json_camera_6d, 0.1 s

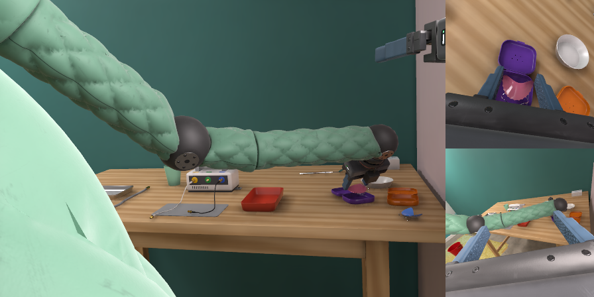R 283 -133 573, -23 -5 97, 97 -2 22, 110. L 391 102 1174, -1 57 82, 97 -20 15, 54. Camera 349, -8 -99 -14
{"right": {"position": [0.283, -0.133, 0.573], "rotation": [-0.006, -0.999, -0.053, 0.974, -0.018, 0.225], "gripper": 0.110}, "left": {"position": [0.391, 0.102, 1.174], "rotation": [-0.250, -0.797, 0.549, 0.968, -0.202, 0.148], "gripper": 0.054}}

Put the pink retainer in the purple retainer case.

{"right": {"position": [0.283, -0.133, 0.573], "rotation": [-0.007, -0.999, -0.054, 0.974, -0.019, 0.225], "gripper": 0.110}, "left": {"position": [0.392, 0.105, 1.174], "rotation": [-0.255, -0.797, 0.548, 0.967, -0.206, 0.151], "gripper": 0.052}}
